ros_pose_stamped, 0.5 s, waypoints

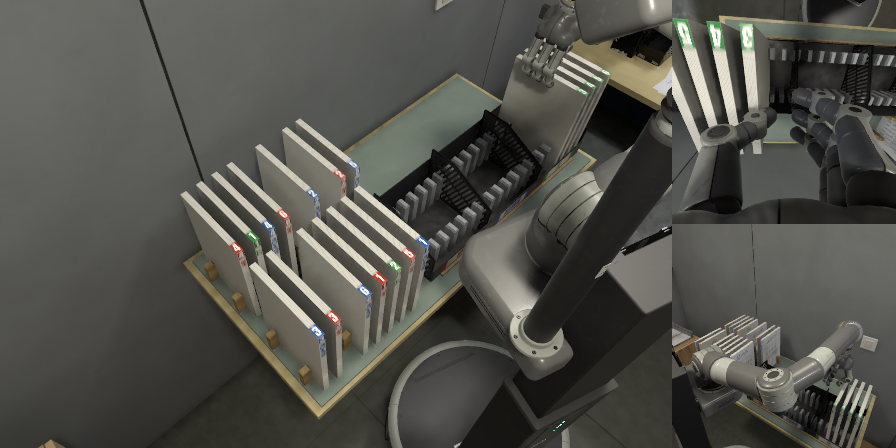R 519 -319 355, -1 5 -100, -30 95 5, 19, tips 0 -22 175, 30 20 178, 0 21 178, -30 21 178. Base. Camera -269 612 1261, 53 -23 -82, -42 -91 -2
pose: {position: {x: 0.5190, y: -0.3187, z: 0.3546}, orientation: {x: 0.153, y: -0.988, z: -0.023, w: 0.003}}
gripper: {position: 0.0193}
thumb: {thumb_x: 0.0000, thumb_y: -0.0221, thumb_z: 0.1751}
index: {index_x: 0.0303, index_y: 0.0201, index_z: 0.1780}
middle: {middle_x: 0.0000, middle_y: 0.0205, middle_z: 0.1779}
ring: {ring_x: -0.0303, ring_y: 0.0208, ring_z: 0.1782}
base: {forward: 0.0000, left: 0.0000, turn_left: 0.000}

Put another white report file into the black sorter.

pose: {position: {x: 0.4508, y: -0.1294, z: 0.3634}, orientation: {x: 0.154, y: -0.988, z: -0.025, w: 0.004}}
gripper: {position: 0.0214}
thumb: {thumb_x: 0.0000, thumb_y: -0.0235, thumb_z: 0.1757}
index: {index_x: 0.0303, index_y: 0.0215, index_z: 0.1780}
middle: {middle_x: 0.0000, middle_y: 0.0213, middle_z: 0.1779}
ring: {ring_x: -0.0303, ring_y: 0.0212, ring_z: 0.1781}
